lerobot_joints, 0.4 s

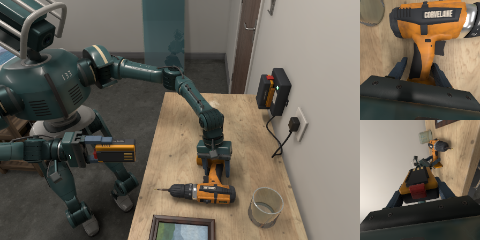R joints 117 35 -126 127 -27 -33 45, 460 38 188, 56 82 -12, -10 -8 -99, 72. L joints 83 40 -81 59 82 -75 141, 649 320 22, 28 -6 -96, -82 -54 -20, 64. Torso joints 327. Camera 962 -82 695, -60 47 -65, 64 77 -3
{"right_j1.pos": 117.3, "right_j2.pos": 34.8, "right_j3.pos": -126.0, "right_j4.pos": 126.6, "right_j5.pos": -26.5, "right_j6.pos": -33.4, "right_j7.pos": 44.8, "right_grip.pos": 65, "left_j1.pos": 83.5, "left_j2.pos": 39.6, "left_j3.pos": -81.3, "left_j4.pos": 59.0, "left_j5.pos": 81.5, "left_j6.pos": -74.6, "left_j7.pos": 141.2, "left_grip.pos": 58, "t1.pos": 327.2}

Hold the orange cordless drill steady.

{"right_j1.pos": 117.3, "right_j2.pos": 34.9, "right_j3.pos": -125.9, "right_j4.pos": 126.7, "right_j5.pos": -26.7, "right_j6.pos": -33.5, "right_j7.pos": 44.8, "right_grip.pos": 56, "left_j1.pos": 83.5, "left_j2.pos": 39.9, "left_j3.pos": -81.3, "left_j4.pos": 59.3, "left_j5.pos": 81.6, "left_j6.pos": -74.6, "left_j7.pos": 141.3, "left_grip.pos": 22, "t1.pos": 327.1}
